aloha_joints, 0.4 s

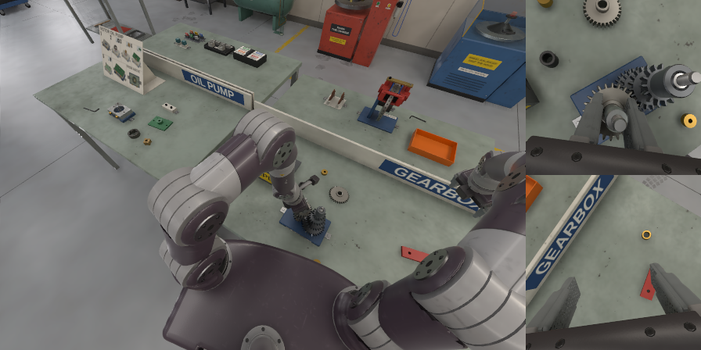R joints 30 17 39 74 -27 30 -128, 483 -488 1111, 23 -39 -89, -87 -49 -1, 94. L joints -26 16 55 99 137 19 16, 379 -23 955, 26 -37 -89, -82 -58 0, 29. Torso joints 819. Base. Camera 10 20 1683, 52 17 -83, 31 -95 0
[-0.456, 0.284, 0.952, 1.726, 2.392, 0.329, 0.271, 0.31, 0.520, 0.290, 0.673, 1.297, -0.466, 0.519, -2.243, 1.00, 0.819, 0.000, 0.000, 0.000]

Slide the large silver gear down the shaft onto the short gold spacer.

[-0.455, 0.295, 0.974, 1.702, 2.411, 0.336, 0.252, 0.21, 0.520, 0.291, 0.672, 1.296, -0.466, 0.519, -2.242, 1.00, 0.819, 0.000, 0.000, 0.000]
